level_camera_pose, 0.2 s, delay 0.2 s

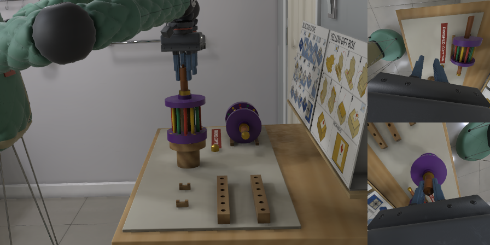R -12 235 1406, 0 100 -1, -97 1 22, 20. L 6 268 1704, 0 100 0, 93 0 -36, 25. Camera 509, -1 26 97, 100 5 0
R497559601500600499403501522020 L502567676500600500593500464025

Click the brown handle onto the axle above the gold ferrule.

R497559601500600500403500522032 L507575668
